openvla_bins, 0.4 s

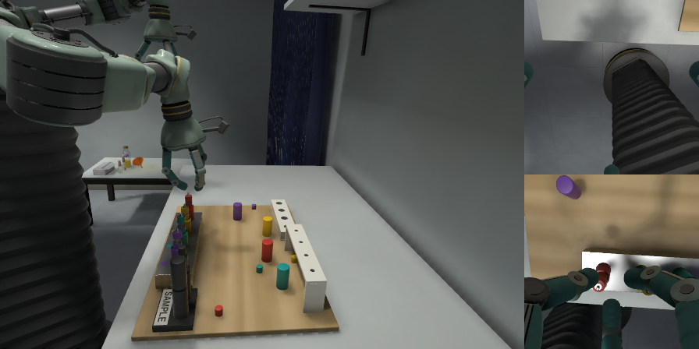R -156 18 716, 12 91 39, -36 41 -84, 27, tips 0 -22 147, 19 11 146, -19 11 146. L -302 -308 964, -4 94 33, 61 29 -74, 142, tips 0 82 147, 71 -41 147, -71 -41 147. Base. Camera 400, 4 -94 -33

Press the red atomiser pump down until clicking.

123 126 133 123 131 143 50 128 128 128 128 128 128 128 128 128 128 128 128 128 128 128 255 128 128 128 128 128 128 128 128 128 128 128 128
